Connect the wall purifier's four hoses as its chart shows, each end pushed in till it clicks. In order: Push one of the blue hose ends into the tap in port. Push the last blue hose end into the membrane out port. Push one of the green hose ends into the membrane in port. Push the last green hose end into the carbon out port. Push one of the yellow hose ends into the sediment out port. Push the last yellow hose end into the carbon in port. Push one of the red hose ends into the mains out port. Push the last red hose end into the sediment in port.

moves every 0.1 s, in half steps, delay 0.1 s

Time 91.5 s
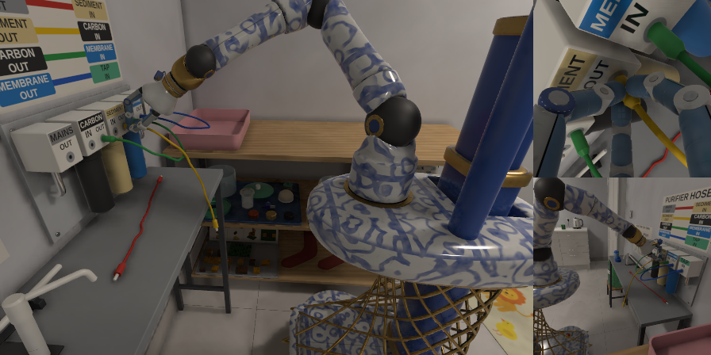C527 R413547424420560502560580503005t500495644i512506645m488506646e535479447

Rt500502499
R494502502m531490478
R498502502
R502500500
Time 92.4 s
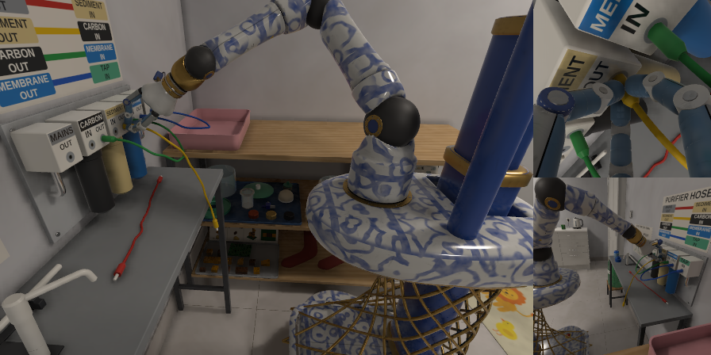C527 R413547424420560502560580503005t500494644i512505645m488505646e535479447

R508498500t500499500i500501500m500501500
R510496501500498498500t500500499
R524484499506494496500t500500499i500501499m500501499
R542472498512488495500t500499499i500501499m500501499e541466484
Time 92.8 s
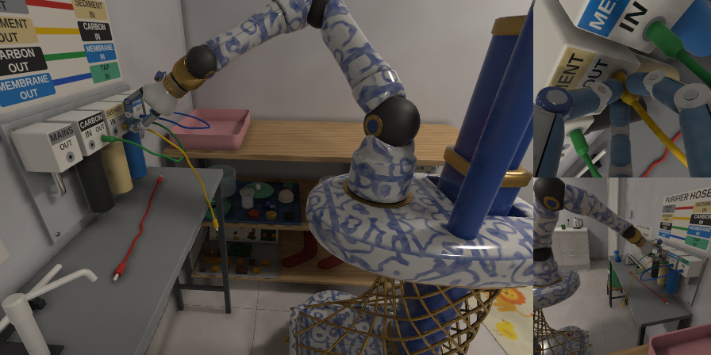C527 R414547424420560502560580503008t500492644i514505646m486505646e536479447

R562458495522476493500t500492501i504503500m496503500e563460485
R579454492529468489500t500488502i507505501m494505501e578468500
R585464488535464486500t500489502i505504501m495504501e577486516
R581478484535462484500t500493502i503503501
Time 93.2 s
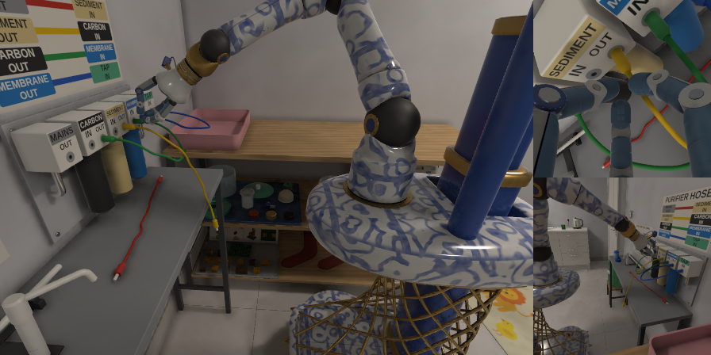C527 R426539424423564499562575524017t500486645i516507645m484508646e548471444

R573492482535462484500t500496501
R569498482535462486500m499501500
R565506481535462486500
R563512481535462484500
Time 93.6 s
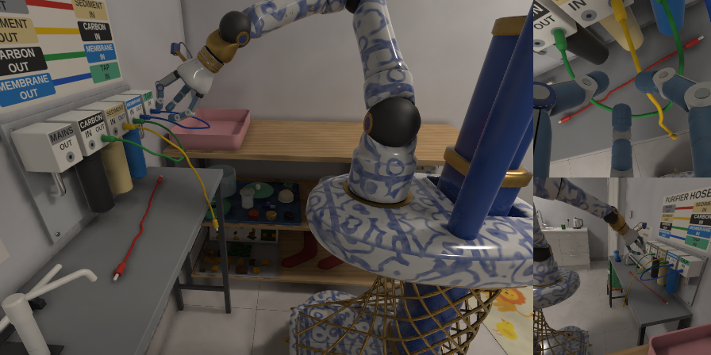C527 R442537420430572497557558558026t500479646i518510646m481510646e560471448

R559518481535462484500
R557522479535462484500
R553526481535462484500
R551532481535462484500
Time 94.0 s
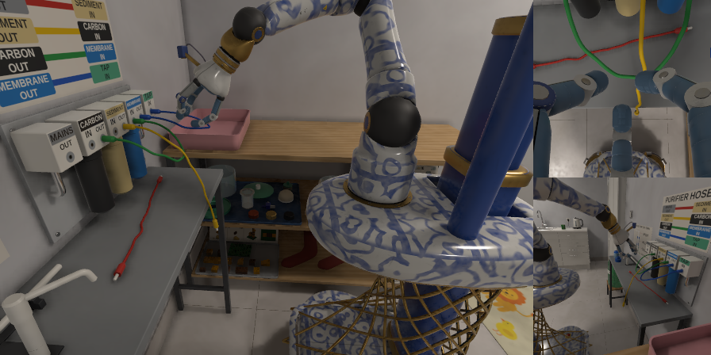C527 R454539417437578498545538581027t500478647i518510646m481511646e566473451

R547536482535464486500
R543540482535464486500i501501500
R537544484535462486500
R531550486535462484500
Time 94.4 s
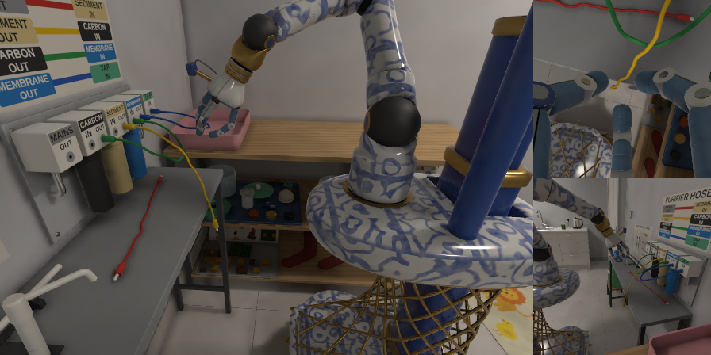C527 R466548413446584504520508598027t500478647i519510646m481511646e566472450

R525556489535464486500
R518558491535464486500
R512562493537464486500
R506564496535464486500
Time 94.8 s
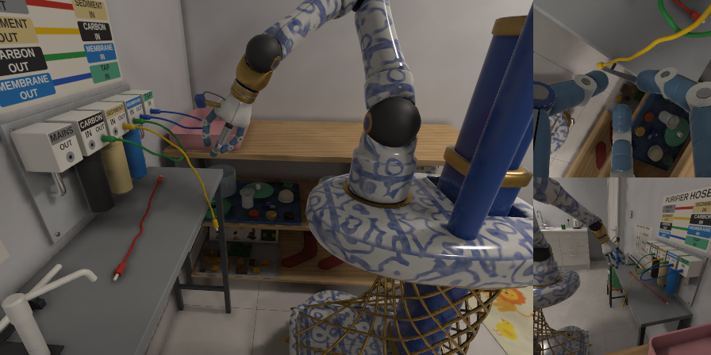C527 R471559410453587512493482598028t500478647i519511646m481511646e560470447

R500566496535464488500
R498570500535462488500
R498572500535464488500e415524488
R498578502535464488500e410538495
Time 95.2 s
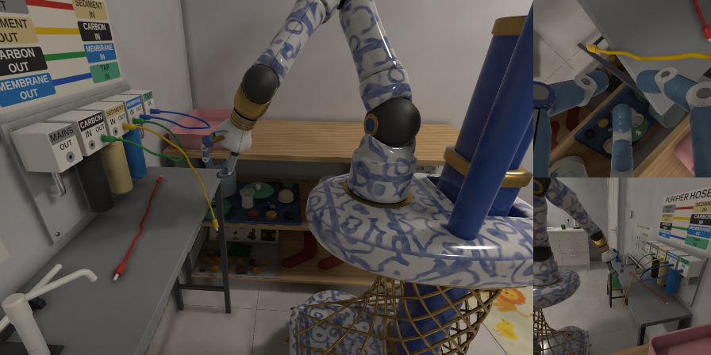C527 R472574410456587523465460585028t500478647i519511646m481511646e546470441

R504586504535464488500e406550497
R512590507535464488500e408560497
R522580507529470489500e424558498
R526566505520478491500e442552499
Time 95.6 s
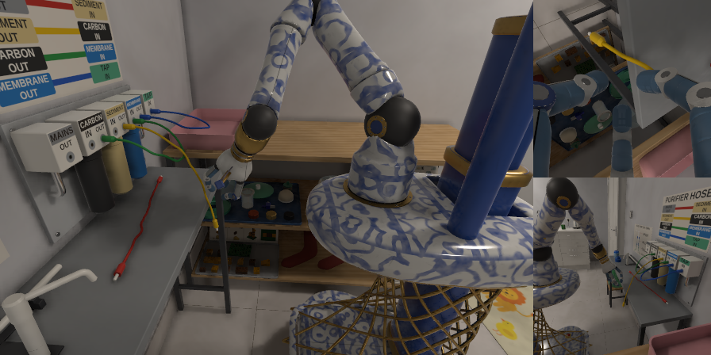C527 R472591412456584533441446560028t500478647i519511646m481511646e527479440

R520542503512488495500
R510522503506494498500
hold
hold
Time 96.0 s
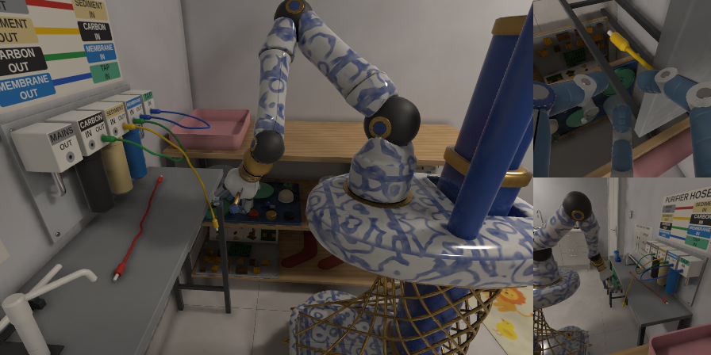C527 R476601413456582537433443547028t500478647i519511646m481511646e518487440

hold
hold
R498504502500494500500
R496510506498486500500
R493516512498476500500
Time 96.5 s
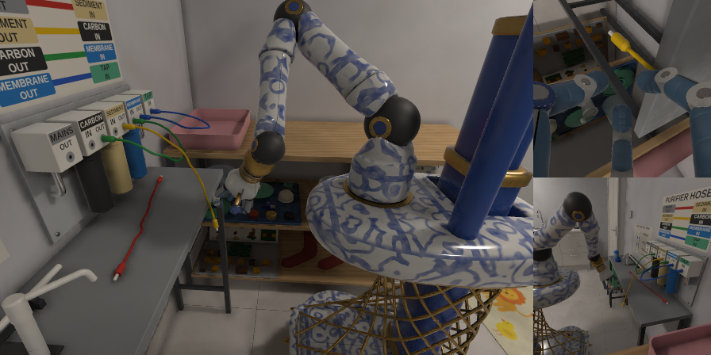C527 R476602413455582536432442546028t500478647i519511646m481511646e518488440

R491522518496466500500
R489524517496462500500e532512544
R489522517496462500500e534514546
R487522517496462500500e536514542
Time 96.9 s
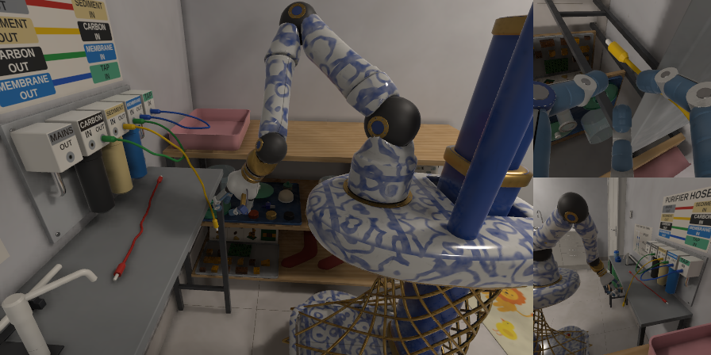C527 R474606415449582524424443531028t500478647i519511646m481511646e523489447

R487522517496462500500e534512538
R491518516496468500500e530512532
R493514514498474500500
R494510508498482500500
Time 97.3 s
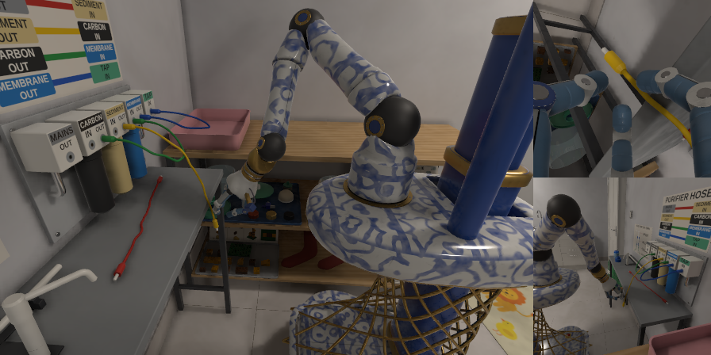C527 R471610418445583510418444514028t500478647i519511646m481511646e529492454

R494506506498488500500
R498504504
hold
hold
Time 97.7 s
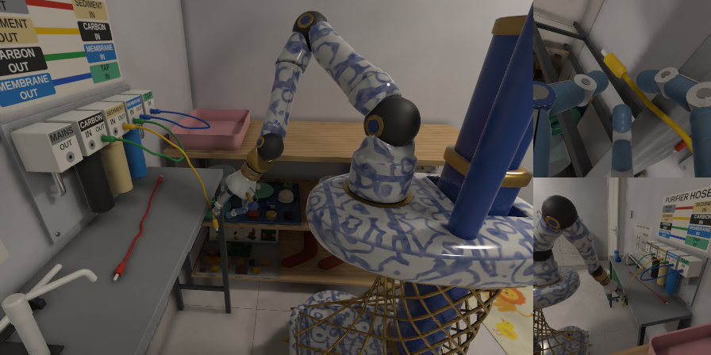C527 R470612419444583502417444505028t500478647i519511646m481511646e531493456

hold
R496512502
R492524502498500500500
R488534503496500498500
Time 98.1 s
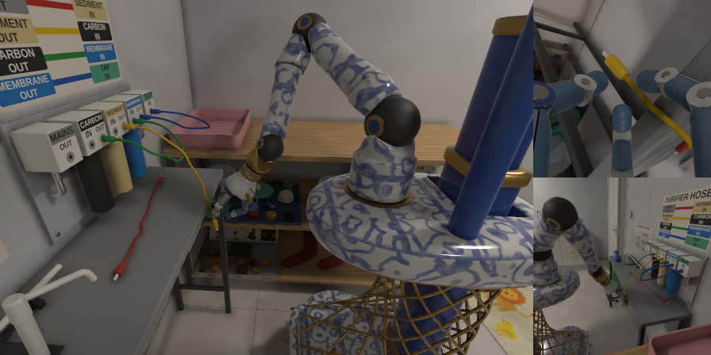C527 R469614420444583502417444505028t500478647i519511646m481511646e531494457

R486536503
R484534503498500498500
R482528501
R486518501
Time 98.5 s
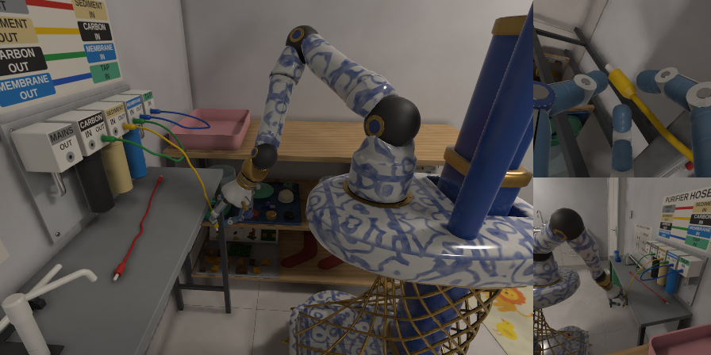C527 R466621420445584500416446506028t500478647i519511646m481511646e527501459

R490510501498500500500
R494504500
hold
hold
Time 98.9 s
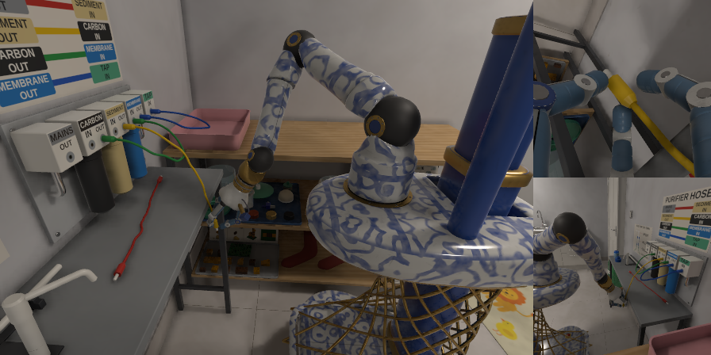C527 R464623420446584500416446507028t500478647i519511646m481511646e525504459

Rt500503500i498499500m502499500
Rt500505500i496498500m504498500
hold
Rt500505500i496498500m504498500
Rt500505500i496498500m504498500
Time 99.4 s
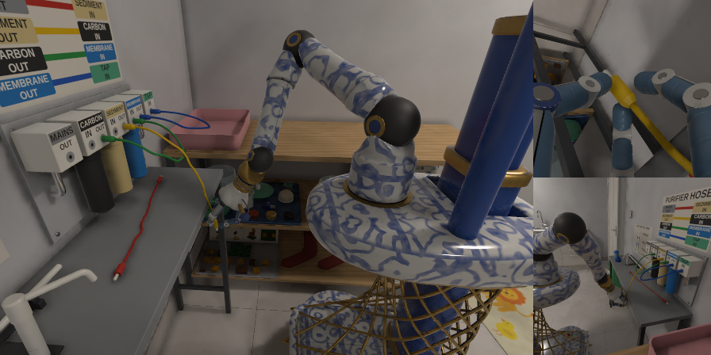C527 R464623420446584500416446507021t500482647i517510646m484510647e525504459

Rt500505500i496498500m504497500
Rt500505500i496498500m504497500
Rt500503500i500499500m500500499
Rt500504497i494496496m507496496
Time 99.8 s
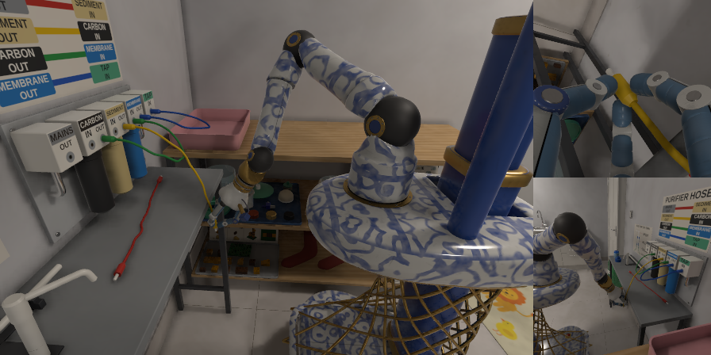C527 R464623420446584500416446507014t500487647i514508647m486508647e525504459

Rt500508495i487493492m513493492
R502500500t500511493i483491490m517491490
R508496500t500510495
R514490501i485493492e514492505
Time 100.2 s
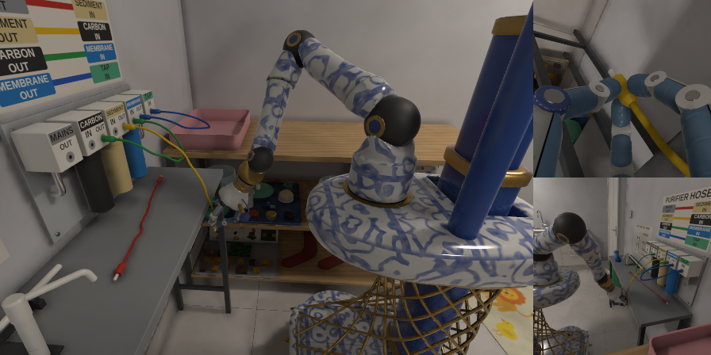C527 R464623420446584500416446507008t500491645i513506645m488506646e525504459

R518484499t500508496e516488503
R520482499e516484501
R518482499e516482501
R516484499e514484499
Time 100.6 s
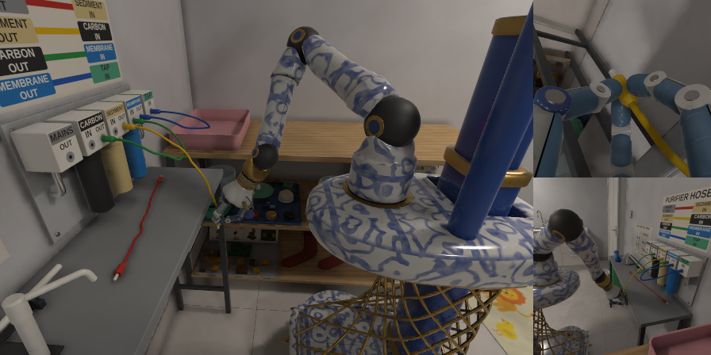C527 R467620420445584500416446507008t500491645i512506646m488506646e528501460

R508488500e508488498
Re502496500
R500500500
Ri484494492m516493491
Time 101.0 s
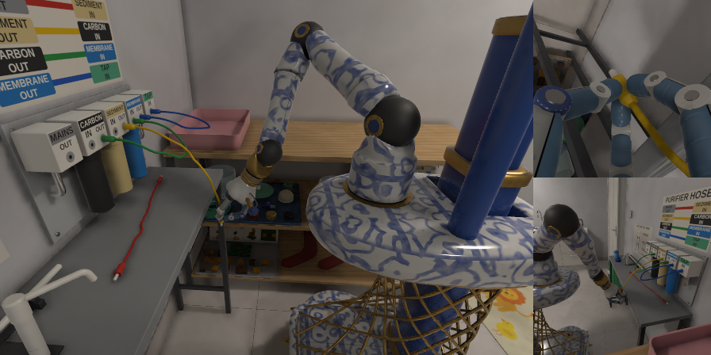C527 R469618420446584500416446506008t500491645i512506646m488506646e530498460

hold
hold
hold
hold
R500480496494506500500
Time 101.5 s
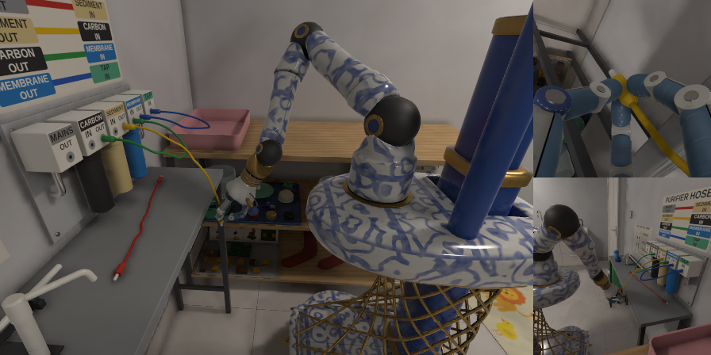C527 R470618420446584500416446507008t500491645i512506646m488506646e530499460

R500458494488514501500
R501436488478524503500
R497424482470532502500e552450493
R491424476466536502500e549454491
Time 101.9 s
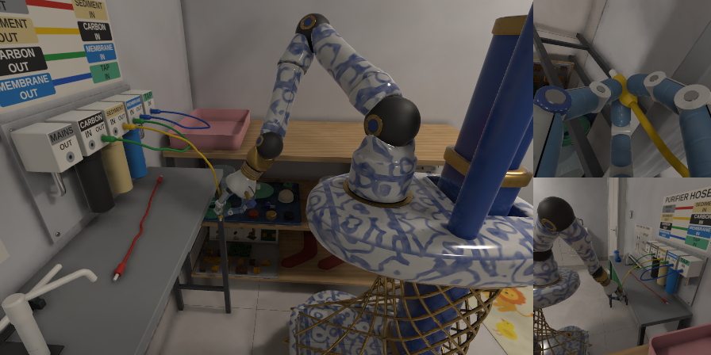C527 R470610419445583498418446519008t500491645i512506646m488506646e535492458

R486432469466534502500t500507497i484495491m517494491e539466490
R480442465466534502500e526480495
R478450461464534502500
R476458461464534504500
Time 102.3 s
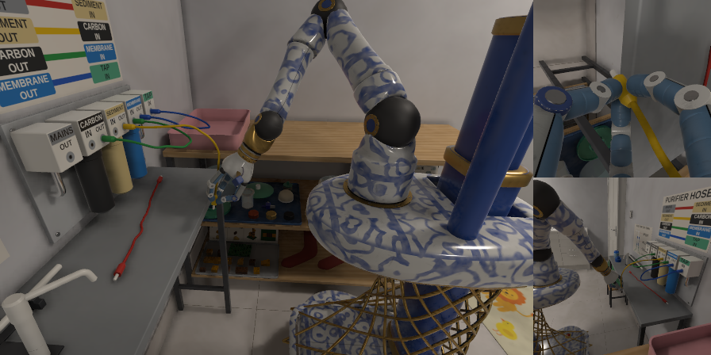C527 R467596412443581492428454552008t500491645i512506646m488506646e543484456

R474464459464534504500
R472468458464534504500
R472472458466534504500
R474472459466534506500
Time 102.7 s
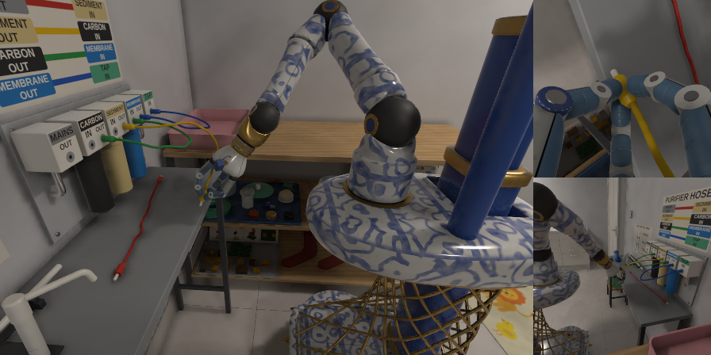C527 R462588404438577486445470578008t500491645i512506646m488506646e543487459

R474470459464534506500i483495491m518494490
R476468461464534506500e484560529
R478468463466534506500
R480466465466534508500
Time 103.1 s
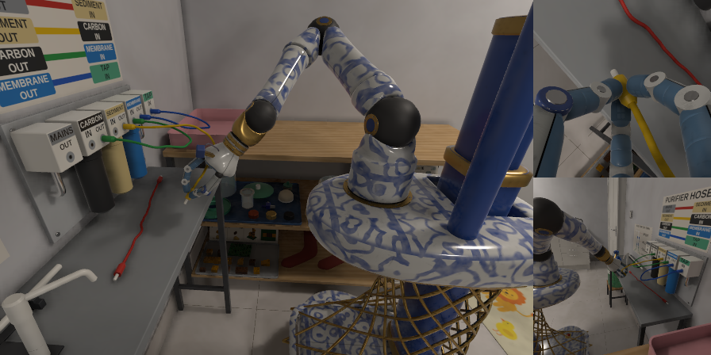C527 R456581395432572484468491594008t500492645i512506646m488506646e540497464

R480464467466534508500
R482462469466534508500
R481460471466534508500
R483458473466536508500
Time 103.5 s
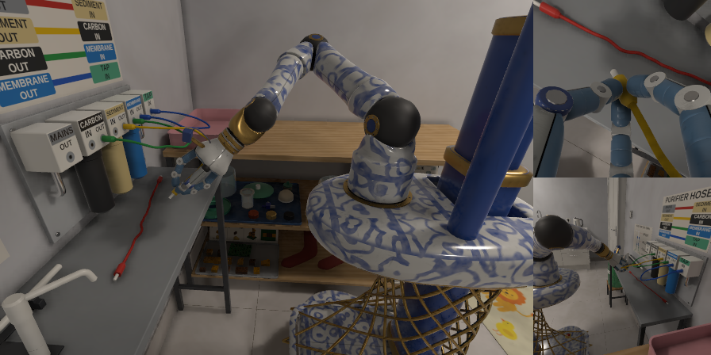C527 R452573388425564485492514599008t500492645i512506646m488506646e535507467

R481456475468536508500
R481454477468536508500t500506497m519494490e459528486
R477454479468536506500e457522482
R475454485468536506500e457518476
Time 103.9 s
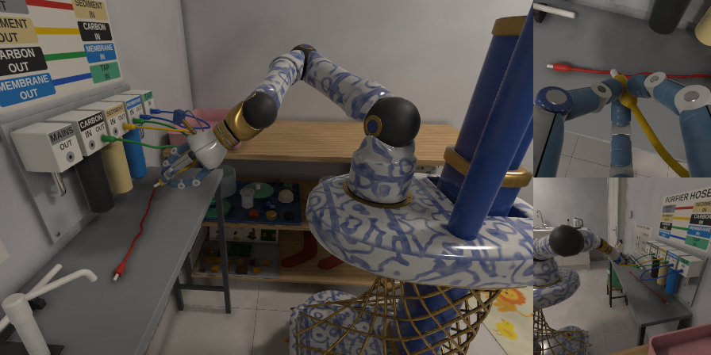C527 R448564383418557490516538591008t500492645i512506646m488506646e527513465

R471454488468536508500m519494489
R464456496468538508500
R458460504470538506500
R453464512470538506500t500505497
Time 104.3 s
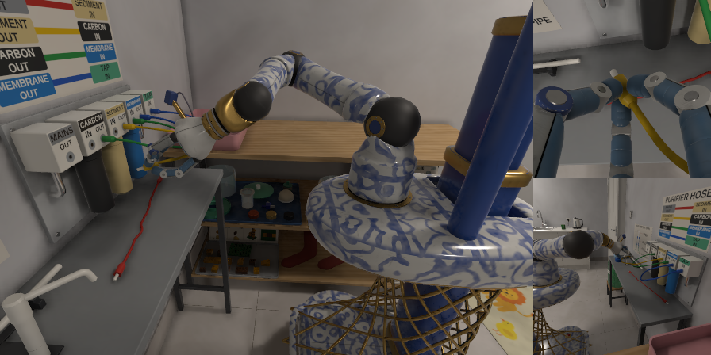C527 R442555382415552499536559572008t500492645i512506646m488506646e519516460

R449470517468538506500m520494489
R443476523468538506500e471522480
R439482527470536504500e473526483
R443492525474530505500
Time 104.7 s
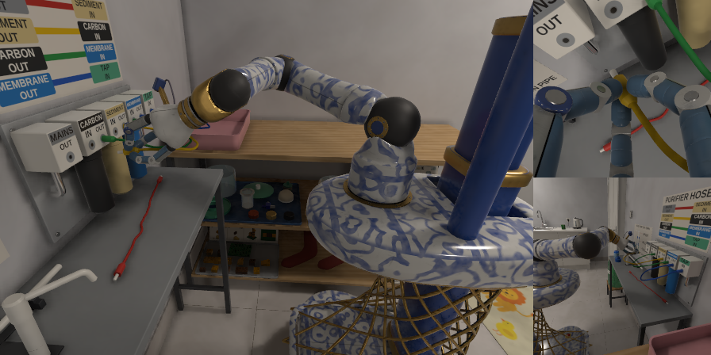C527 R431548385414551511550575544008t500491645i512506646m488506646e512519455

R451498521480524505500
R465500512488514503500
R480500505492508502500m520495489
R492500502496504502500
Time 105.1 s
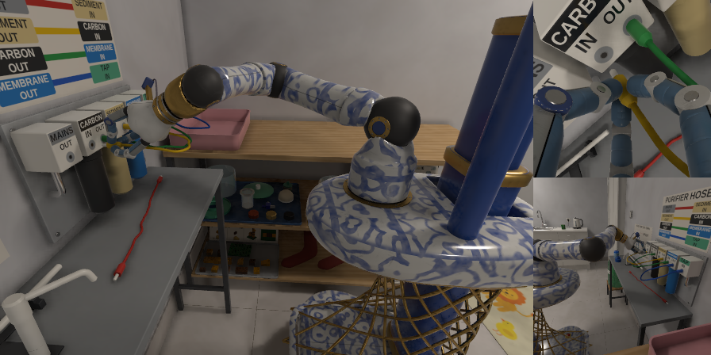C527 R421547390416551518554581523008t500491645i512506646m488506646e508523452

hold
R500500500
hold
R498500500t500506497i481494489m522493487
R490500503500498502500t500507496i479493487m523492485
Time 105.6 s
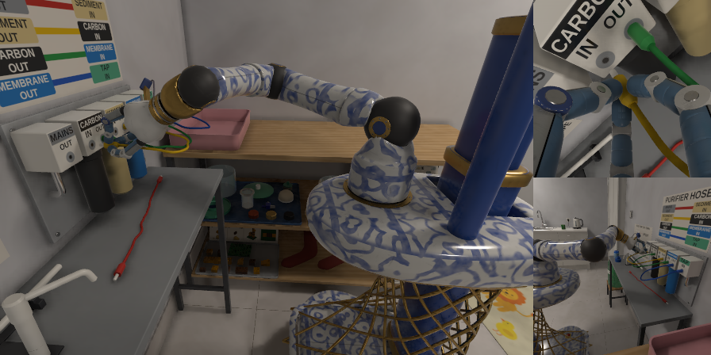C527 R419548390416551519554582520008t500491645i512506646m488506646e508524451

R482502503m524492485
R482502503500498502500
R486500499
R490498501m523493486
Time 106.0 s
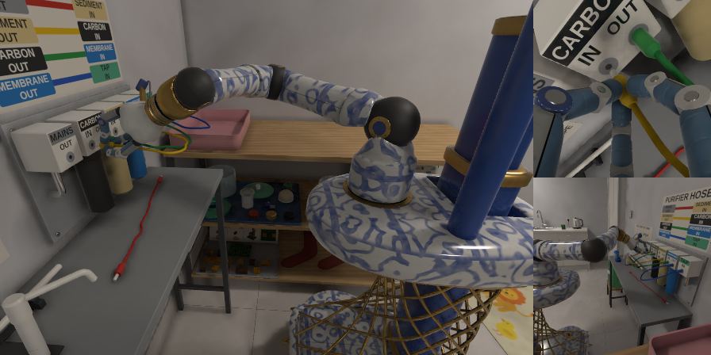C527 R416548390415550518553582521007t500492644i512506646m488506646e507524451

R488498501
R488498501
R490498499
hold
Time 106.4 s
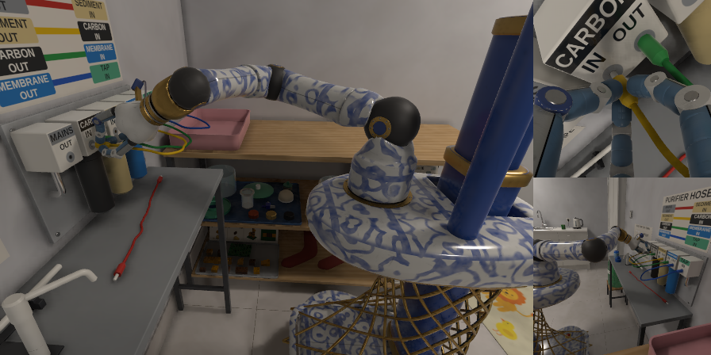C527 R414548391415550518553582521007t500492644i512506646m488506646e507524450

Rt500506497
R496500502
hold
Rt500508496i475491484m527490482
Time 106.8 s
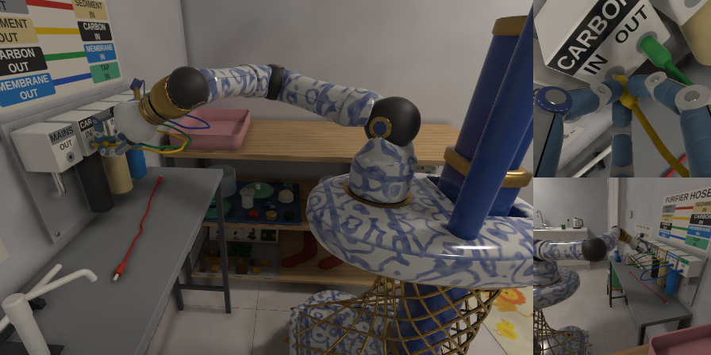C527 R414548390415550518553582521007t500492644i512506645m488507645e507524450

R496502502t500511494i473489481m529488478
R494502502i472489481m530488478
Ri472489480
R492502500
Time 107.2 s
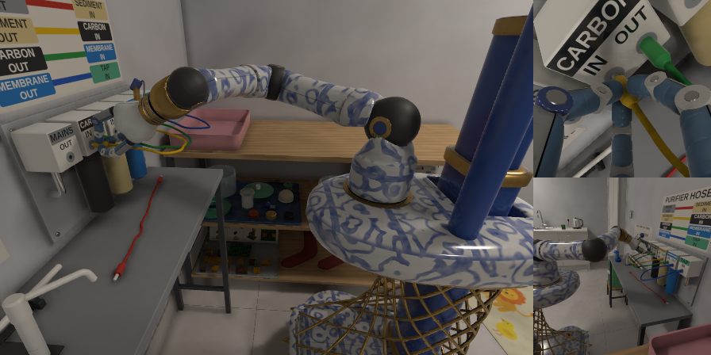C527 R413548391415550518553582521006t500493644i512506645m489506645e507524450

R492502500
R490502501
R490502501
R488502501
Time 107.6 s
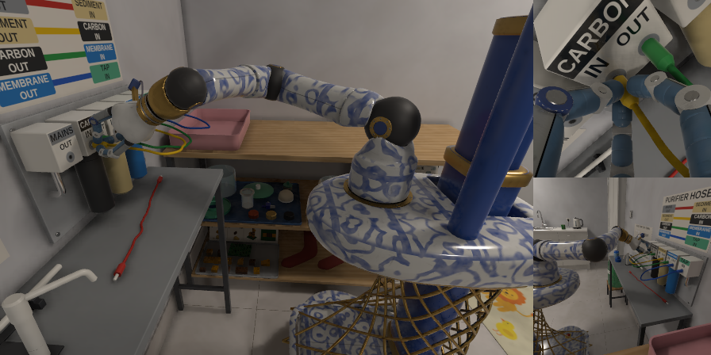C527 R412548391415550518553582521006t500493644i512506645m489507645e506524450

R486502501
R486502501
R484504503e496510498
R482504503t500509495i472490481
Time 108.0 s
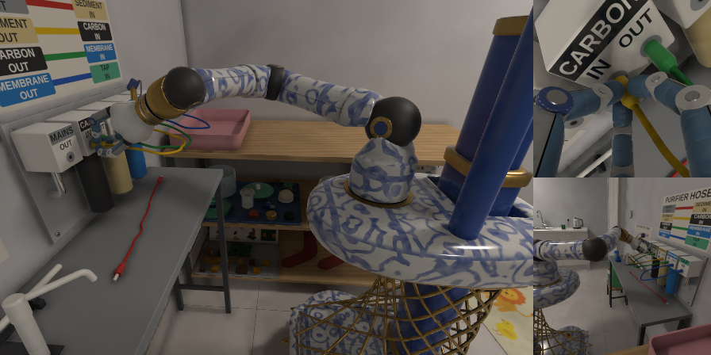C527 R412548391415550518553582521006t500493644i512507645m489507645e506524449

hold
hold
R492504502
R496502502
R500502502
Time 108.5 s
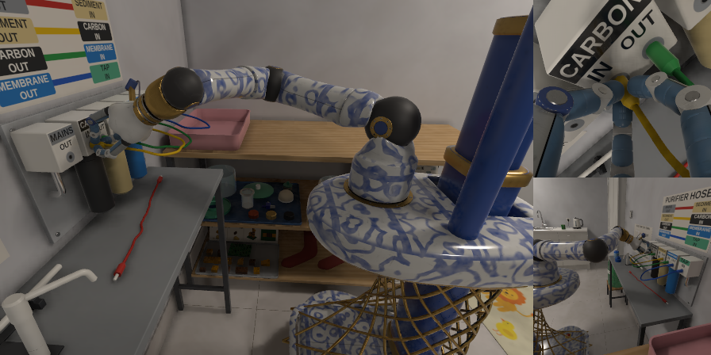C527 R411548390415550518553582521006t500493644i512507645m489507645e506525449

R504502502t500508496
hold
Ri471490479m530489477
hold
hold
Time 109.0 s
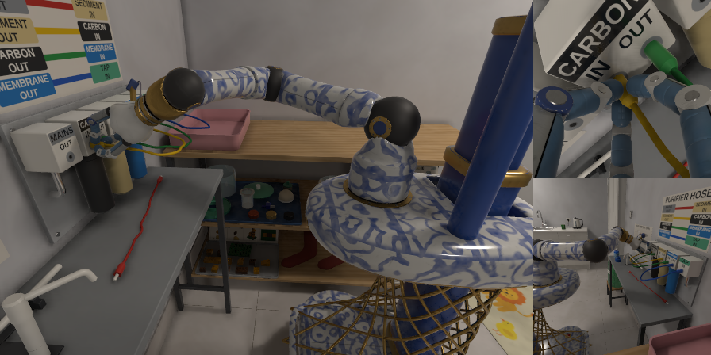C527 R411548391415550518552583521007t500492644i512506645m488506645e506525449

R504500500t500505497i484494491m517494490
Rt500501500i500500501m501500500
R506500500t500499500i501501500m499501500
R508498500i500501500
R514492499500496498500t500500499i500501499
R522486491500492498500t500499499i500501499m500501499
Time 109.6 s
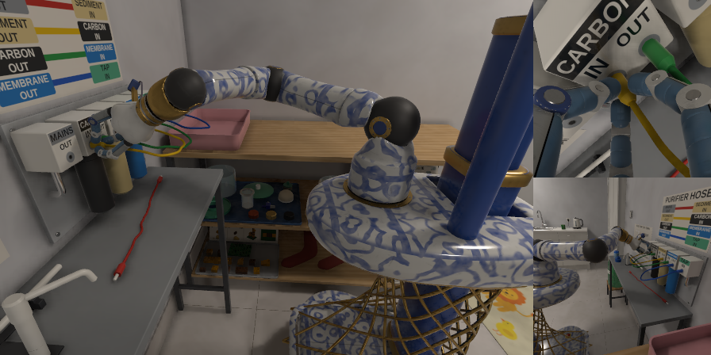C527 R412548391415550518553582521011t500490645i514506646m486506646e506525450

R542482470500482496500t500491501i506504500m495504500
R561484445500472492500t500490502i505504501e515490515
R574492428503464490500t500491501m496503501e513496515
R576510422503458488500t500495501e509506511
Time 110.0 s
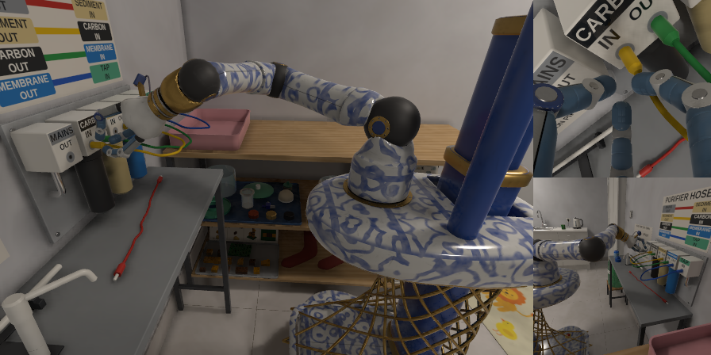C527 R419545386415551510552581526017t500486645i516508645m484509645e509523453

R574534426501454488500m499501501e513520517
R572552434501450488500e519538527
R561568443501450488500i501500500
R553578449499450488500
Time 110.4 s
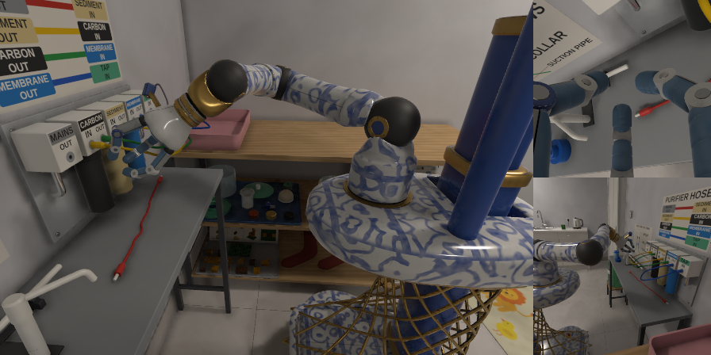C527 R436551368421558482546577545027t500479646i518511646m481511646e512527456

R547586450497450486500e521562525
R543590452495448486500e519566519
R534596454493448486500e515564511
R528598459493452486500e512554507
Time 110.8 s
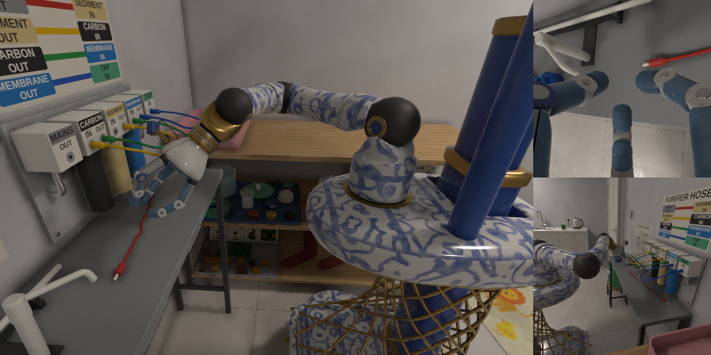C527 R447568357437564456534574558027t500479647i519511646m481511647e515538460

R513590473493458488500e508542502
R492576492495466488500e502532498
R465560516495470488500e496522494
R440544537497470488500e493526490
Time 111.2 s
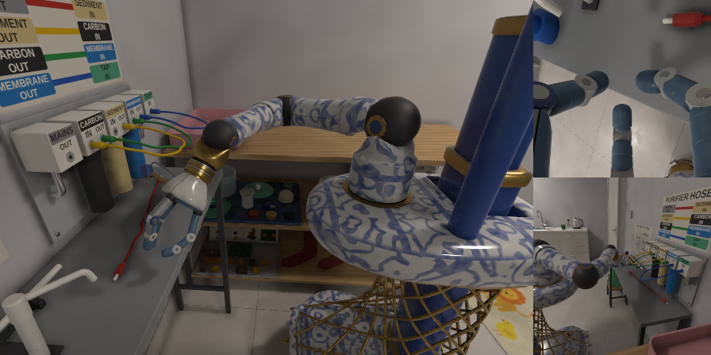C527 R450586351459566437522574564027t500479647i519511646m481511647e517547460

R419526560497468488500e481540475
R410512567495466488500
R431506554494474492500
R458506534498484496500
